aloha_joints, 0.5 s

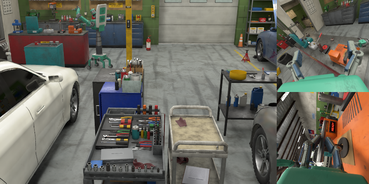R joints 57 32 132 75 129 33 23, 712 -127 599, 48 88 2, -1 3 -100, 15. L joints 146 46 80 99 -92 -52 -148, 550 200 1014, 89 -38 -26, -44 -88 -19, 116. Torso joints 346. Base. Camera -4410 6649 1643, 42 -85 -33, -90 -44 0
[2.552, 0.802, 1.391, 1.735, -1.599, -0.899, -2.576, 1.00, 1.003, 0.552, 2.295, 1.314, 2.259, 0.584, 0.397, 0.13, 0.346, 0.000, 0.000, 0.000]

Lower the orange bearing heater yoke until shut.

[2.551, 0.801, 1.391, 1.734, -1.599, -0.899, -2.576, 1.00, 0.981, 0.546, 2.295, 1.295, 2.336, 0.582, 0.339, 0.00, 0.346, 0.000, 0.000, 0.000]
